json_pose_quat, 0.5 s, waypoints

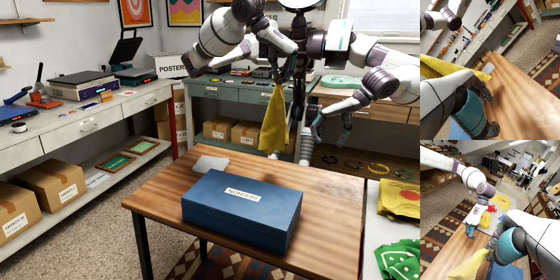R 681 62 1239, -15 -5 -99, 5 100 -6, 0, tips 16 50 154, 26 63 155, 6 65 155. L 610 246 1006, 25 -3 -97, 7 100 -1, 50, tips 21 -23 153, 30 -93 155, 6 -93 154. Base. Camera 1655 294 1456, -80 -42 -42, -45 89 -2
{"right": {"position": [0.681, 0.062, 1.239], "rotation": [0.075, -0.029, -0.996, 0.030], "gripper": 0.000, "thumb": [0.016, 0.050, 0.154], "index": [0.026, 0.063, 0.155], "middle": [0.006, 0.065, 0.155]}, "left": {"position": [0.610, 0.246, 1.006], "rotation": [0.129, 0.033, 0.991, -0.011], "gripper": 0.050, "thumb": [0.021, -0.023, 0.153], "index": [0.030, -0.093, 0.155], "middle": [0.006, -0.093, 0.154]}, "base": [0.000, 0.000, 0.000]}

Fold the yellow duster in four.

{"right": {"position": [0.677, 0.061, 1.243], "rotation": [0.055, 0.092, -0.991, 0.079], "thumb": [0.024, 0.077, 0.144], "index": [0.029, 0.046, 0.149], "middle": [0.006, 0.055, 0.150]}, "left": {"position": [0.609, 0.248, 1.004], "rotation": [0.176, 0.113, 0.977, -0.029], "thumb": [0.021, -0.022, 0.153], "index": [0.030, -0.094, 0.155]}}
